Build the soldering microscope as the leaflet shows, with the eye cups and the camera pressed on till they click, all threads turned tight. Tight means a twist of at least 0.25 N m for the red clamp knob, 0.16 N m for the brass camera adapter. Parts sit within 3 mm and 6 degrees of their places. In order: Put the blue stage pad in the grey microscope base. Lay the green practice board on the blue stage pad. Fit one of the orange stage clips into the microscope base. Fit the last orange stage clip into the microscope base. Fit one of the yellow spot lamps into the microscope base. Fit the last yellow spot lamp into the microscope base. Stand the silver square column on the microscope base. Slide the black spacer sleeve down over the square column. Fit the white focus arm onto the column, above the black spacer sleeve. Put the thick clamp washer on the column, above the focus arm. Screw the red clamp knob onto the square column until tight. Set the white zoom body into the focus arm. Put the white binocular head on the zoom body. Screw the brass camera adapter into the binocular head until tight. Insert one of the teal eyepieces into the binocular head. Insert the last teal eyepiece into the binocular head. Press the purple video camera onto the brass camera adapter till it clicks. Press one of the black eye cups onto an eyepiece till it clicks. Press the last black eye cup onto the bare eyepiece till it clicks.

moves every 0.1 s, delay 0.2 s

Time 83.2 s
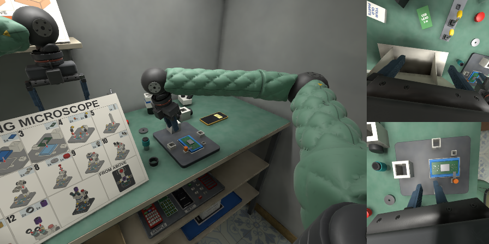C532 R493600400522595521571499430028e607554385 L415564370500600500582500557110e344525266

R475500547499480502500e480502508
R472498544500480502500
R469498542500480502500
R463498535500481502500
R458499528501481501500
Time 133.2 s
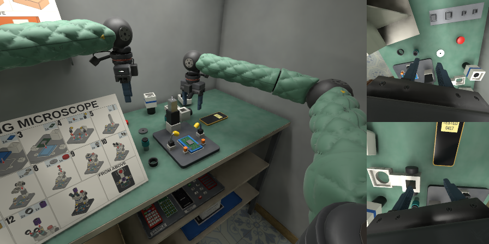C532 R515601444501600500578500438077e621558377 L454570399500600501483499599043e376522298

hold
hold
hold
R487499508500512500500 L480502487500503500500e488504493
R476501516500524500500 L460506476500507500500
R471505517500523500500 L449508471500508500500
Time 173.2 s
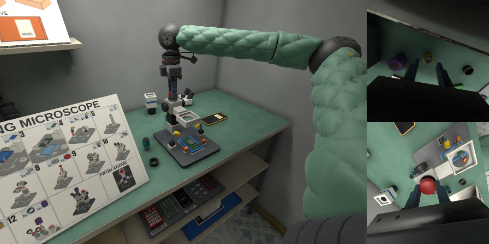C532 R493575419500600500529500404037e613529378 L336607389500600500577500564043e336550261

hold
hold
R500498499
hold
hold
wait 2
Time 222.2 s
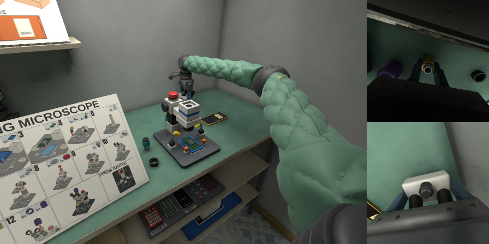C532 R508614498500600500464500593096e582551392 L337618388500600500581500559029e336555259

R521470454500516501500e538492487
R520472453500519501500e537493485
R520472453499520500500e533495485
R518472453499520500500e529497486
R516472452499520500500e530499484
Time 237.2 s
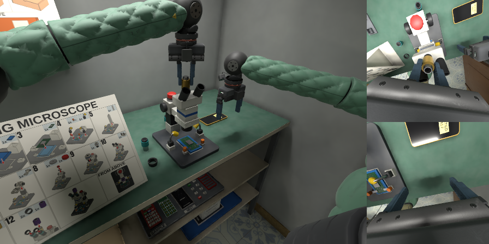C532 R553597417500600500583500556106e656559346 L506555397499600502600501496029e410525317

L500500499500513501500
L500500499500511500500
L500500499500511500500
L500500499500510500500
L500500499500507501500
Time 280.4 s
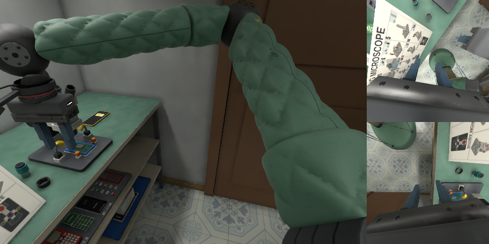C532 R431572332500600500400500502040e544506386 L401547311501600500599499510040e325526217

Re499470483
Re498471482
Re497472481
Re495472480
Re494472479
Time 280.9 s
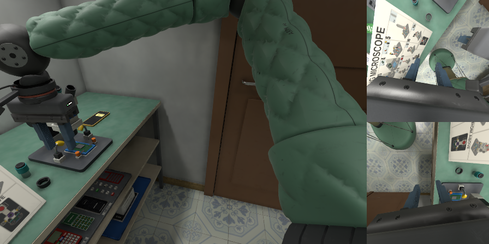C532 R431572332500600500400500502040e546488376 L401547311501600500599499510040e324526218

Re493473478
Re492474478
Re491475477
Re490475476
Re489478476
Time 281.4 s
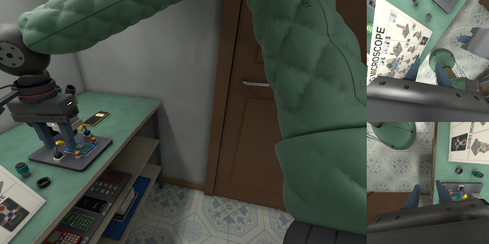C532 R431572332500600500400500502040e545471363 L401547311501600500599499510040e324526218

Re491486484
R502499500
hold
hold
hold
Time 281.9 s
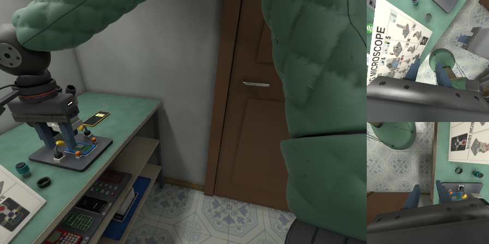C532 R431572332500600500400500502040e543460353 L401547311501600500599499510040e325526218

hold
R496498506e493514514
R490498515500500500503e492523523
R481498527500501500500
R474498535
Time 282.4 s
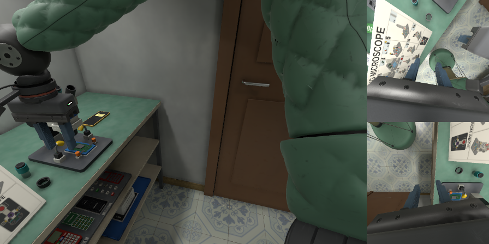C532 R430572333500600500400500502040e543462354 L401547311501600501599499510040e324526218

R467496538500502500500e472517512
R463496537500503501500e467516508
R460496532501503501500e463518509
R458496528501503500500e462530517
R454496520501503500500e457531514
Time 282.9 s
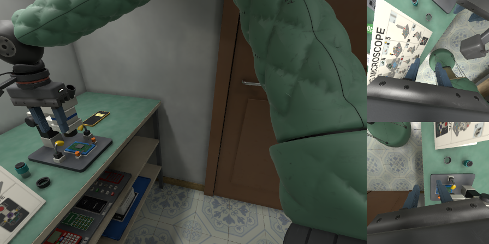C532 R417571348501600499400501504043e533470361 L401547311500600500599499510040e325526217

R454498512500503501500e454524504
R454498500501503501500e451515495
R455499492501503501500e450514491
R461507489e454516492
R468516491500502501500e459519494
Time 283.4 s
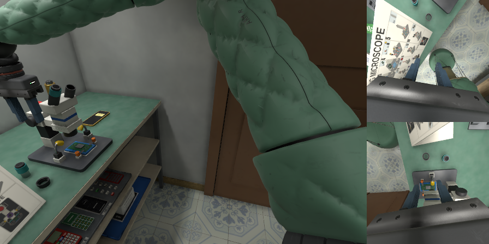C532 R391570359501600500401501510043e513480363 L401547311500600500599500510040e325526217

R475528493500503501500e462523498
R480537494500503500500e465527500
R484546495500503500500e468530502
R489549496e472530503
R495544498501502501500e478527505
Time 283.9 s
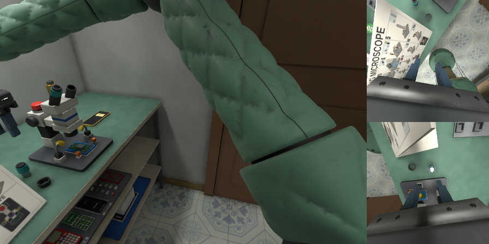C532 R374582355501600500401501515043e495487360 L402547311500600500599500510040e325526218

R499535498e483524505
R501525500e487521505
R501515500e490516503
R501506499
hold
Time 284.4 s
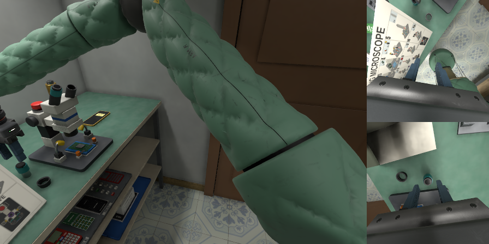C532 R371603354500600500402500518043e487497361 L402547311500600500599499510040e325525218

hold
hold
R502506501499499500500
R503513501499498501500
R502518501e491518505
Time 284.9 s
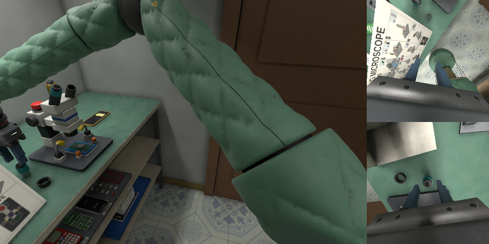C532 R371605354500600500402500518043e487498361 L402547311501600500599499510040e325526218

R502517500e489515502
R502514499
R501508500
R501503500
hold
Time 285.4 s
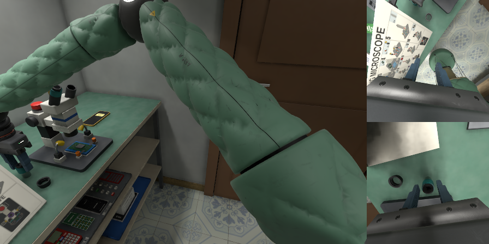C532 R371614354500600499401500516043e485502363 L402547311501600500599499510040e325526218

R502498500500500500476
hold
hold
hold
hold
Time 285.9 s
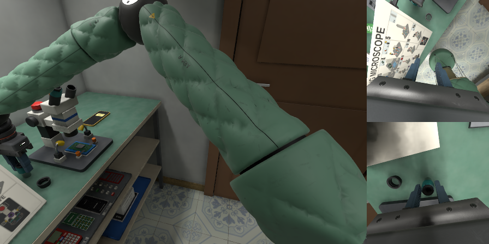C532 R371615354500600500401500516029e485503364 L402547311500600500599499510040e325526218

hold
R501489499
R501478499e499498498
R501463500501500501500e503490496
R501453500501500502500e507486496
R501446500501501504500e511483496
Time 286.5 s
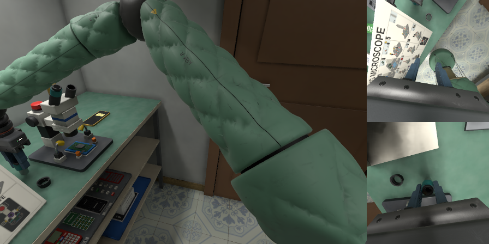C532 R371610354499600500401500516028e486501363 L402547311501600500599499510040e325526218

R500443500501502506500e514482496
R499441500502502507500e515481496
R499441500502501508500e515482496
R500442502502502508500e516483496
R503442502502502508500e517484496
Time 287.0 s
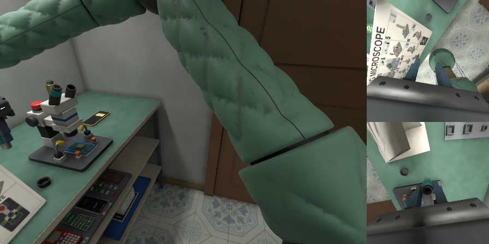C532 R370581354490599503402490518028e496487360 L402547311500600500599499510040e325526218

R507444505502502508500e520485498
R512447508502501508500e523486500
R519453511501501507500e527489503
R524457514501501507500e531492505
R528466517501502507500e533496508
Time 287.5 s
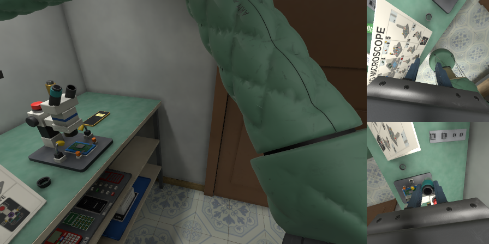C532 R373552357476597507405475520028e510475357 L402547311501600500599499510040e325526218

R531473519501502506500e534498509
R535479521501501506500e538501511
R540484523502501507500e543504513
R544489527502502507500e548507515
R547493529501502507500e550511515
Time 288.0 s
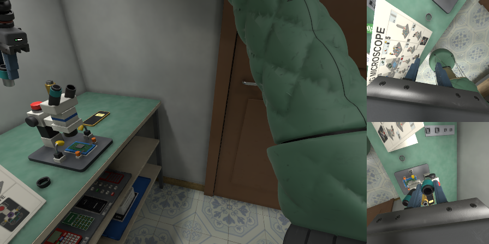C532 R388537367465593509410463522028e532469360 L402547311501600500599499510040e325526218

R547497530501501508500e551515515
R543502529501501507500e545518514
R534508527501501505500e533519513
R525513524501501504500e523519513
R512519518e507516513
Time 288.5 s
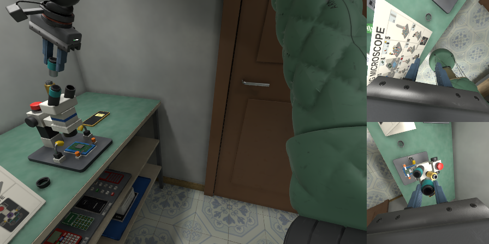C532 R411536382453587513416451523028e560473365 L401547311500600500599500510040e324526218

R502522513e496514512
R496519507e488511509
R495514503e488508507
R497505500501501501500
hold
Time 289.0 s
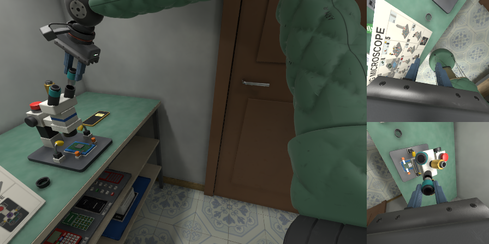C532 R414547390451586513417449523028e567480369 L401547311500600500599499510040e324526217

hold
hold
hold
R500500500499499500500
R500502499
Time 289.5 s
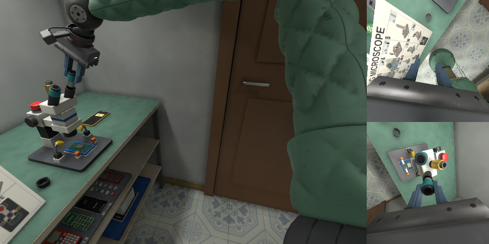C532 R413548390450585515418448524028e566480370 L401547311500600500599500510040e324526218

R500503499
R499503499
R499502500
R499502500
R499502500
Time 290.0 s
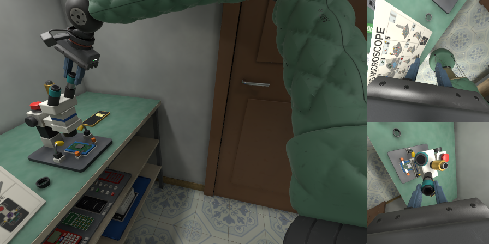C532 R413550390450586513418448523028e565481371 L401547311500600500599500510040e324526217

R499502500
hold
R501499499
hold
hold
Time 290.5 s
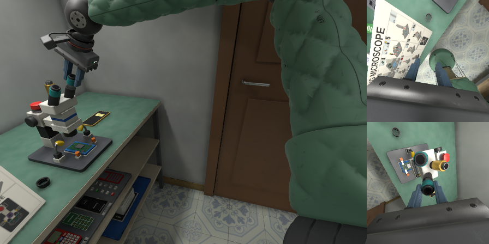C532 R412551391450586513418448523028e564482371 L401547311500600500599499510040e324526217

R498503500
R495508501
R495509501e486506505
R496506500500500501511e488504504
R498502499
hold
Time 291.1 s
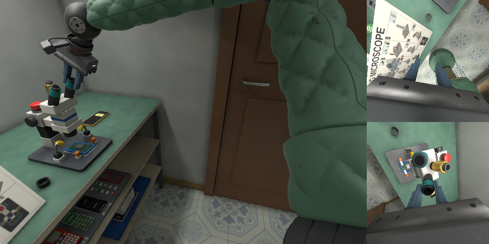C532 R410554391450586513418448523028e562482372 L401547311501600500599499510040e324526217

hold
R502498500 L500499499
R506492499 L494498495500497501500
R510485497 L485497489499493502517
R514480494 L474496480499489502500e497496470
R518481491500500499500 L463495473500485502500e498491455
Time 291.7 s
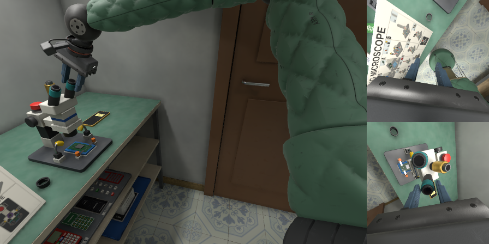C532 R410554391449585513418448523039e562482372 L400547310500600500599500512040e324526216

R523493486499500498500 L454494467500481503500e496499448
R528508480499500496500 L448494464500478504500e496508448
R533523476498500492500e513514508 L445496464500477504500e497514451
R536530473497500488500 L446498465500477505500e499515454
R538534472496500487500 L447502466500477505500e500517456
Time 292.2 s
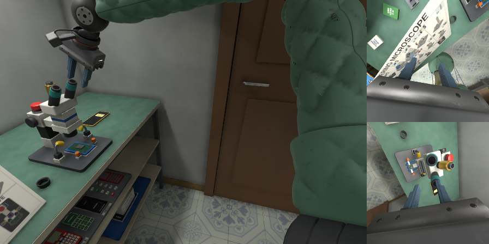C532 R420550386452587513417450524039e572481370 L379546297495600499592505540057e322525192

R538533470496500487500e504507504 L448505465500477505500e502519458
R539533469496500487500e505520512 L448511463501476505500e503521458
R539534470496500486500e503521513 L450517464501475506500e504523459
R539534472496500486500e500511508 L453523467502473506500e505523462
R538534472496500487500e496504504 L454529468502471506500e506524464
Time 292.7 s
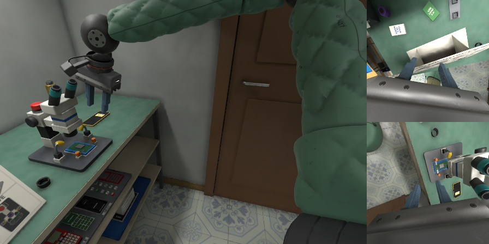C532 R437565372470595508409469526039e578486372 L353547280490599496570510571057e323535166

R535535473497500487500e495514511 L457534471503469506500e507523468
R531536476497500488500e493524517 L460539476504468507500
R524535483497500491500 L464546482505468508500
R516530489498500495500 L468550487505470507500
R509523493 L469553488504475507500
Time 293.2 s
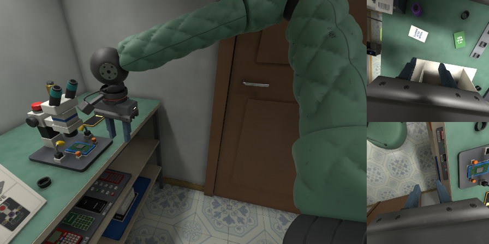C532 R457586357495600502404494527039e579493377 L326565263482598493516510598057e327547146

R504514497 L468551487503481507500
R502507499 L462545485502487506500
L456538484501492505500
L452530484501495505500
L452524486501496504500
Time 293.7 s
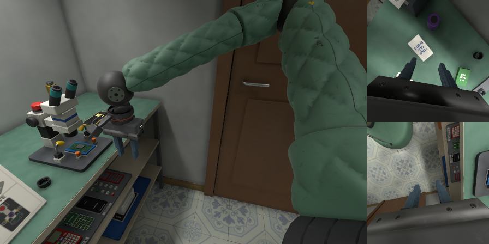C532 R462597354499600500404499527039e578498380 L310591256474596490476504597057e331556136

L457517488500497503500
L466512492500498503500
L476508495500499503500
L486503497501499502500
L494500498
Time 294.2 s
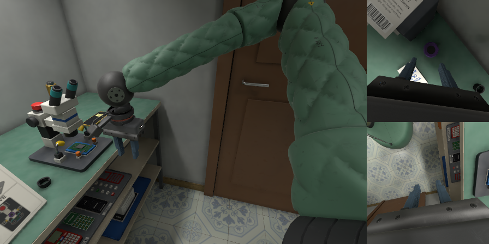C532 R462598354499600500404499527039e578498380 L284606248469594488466501594057e333559132

hold
hold
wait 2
L501497501
hold
hold
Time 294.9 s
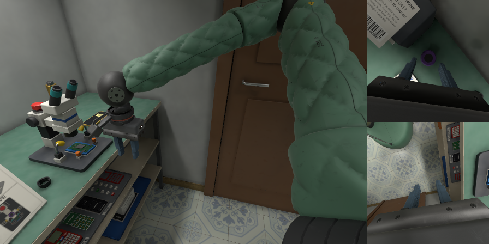C532 R462598354499600500404499527039e578498380 L280608247468594488466500594057e333560132

hold
Re496505500 L500506499500499500500e497506506
L498514499
L495519498500499500500
L494517498500499500500
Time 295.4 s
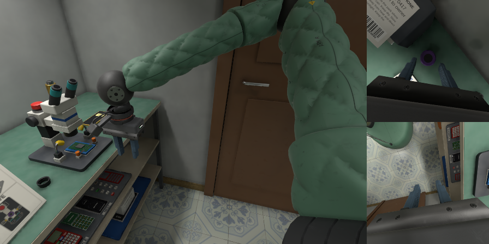C532 R462597354499600500404499527039e578497380 L279608247468594488465500594057e332559132

L496515497
L498509498
L500503499
hold
hold
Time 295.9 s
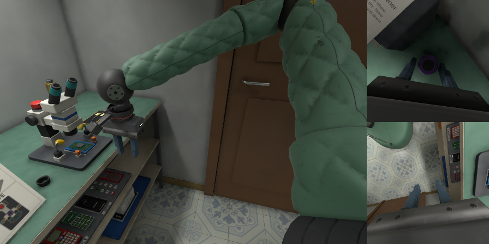C532 R462596354499600500404499527039e578498380 L277616246468594488464500593057e333560133

L501498500500500500476
hold
hold
hold
hold
hold
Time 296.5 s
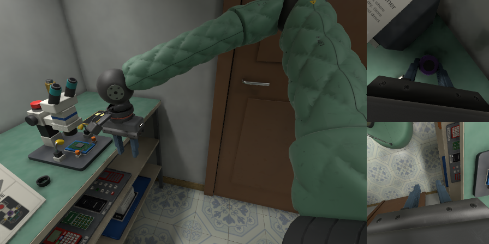C532 R462596354499600500404499527039e578498380 L277617247468594488464500593043e332560133

hold
hold
L501498499
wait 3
L503489500501499500500
L506480503502498500500
L517472513504496501500
L529468524505495501500
L539469533505495500500
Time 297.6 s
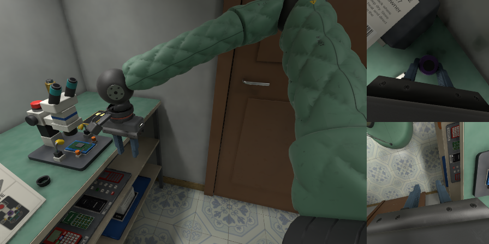C532 R462596354499600500404499527039e579498380 L278612247469594489462498592043e333560132

L545473539505495500500
L547475542505496500500e486491534
L546476543505497500500e486488536
L545474544505497499500e485488542
L543472546504497499500e485488547
